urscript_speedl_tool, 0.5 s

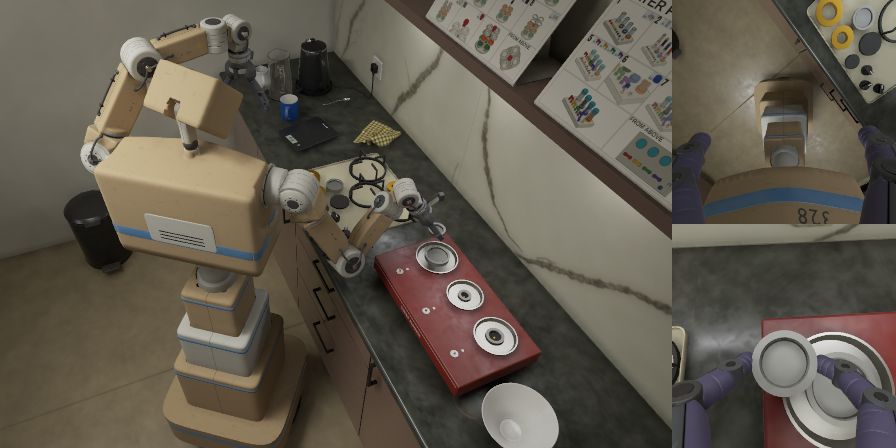R 361 1187 1142, 54 82 18, 31 1 -95, 48, tips 0 -32 146, 0 33 146. L -258 878 1370, 0 100 0, 97 0 -23, 126, tips 0 75 146, 0 -74 147. Base. Camera 1333, 2 72 70, 100 -3 0

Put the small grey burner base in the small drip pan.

speedl(in_tool([0.034, 0.226, -0.021, -0.26, 0.00, 0.36]), a=5) # right
rq_move(187) # right
set_thumb([0.000, 0.000, 0.000]) # right
set_index([0.000, 0.000, 0.000]) # right
speedl(in_tool([0.000, 0.000, 0.000, 0.00, 0.00, 0.00]), a=5) # left
rq_move(0) # left
set_thumb([0.000, 0.000, 0.000]) # left
set_index([0.000, 0.000, 0.000]) # left
set_base([0.000, 0.000, 0.000])
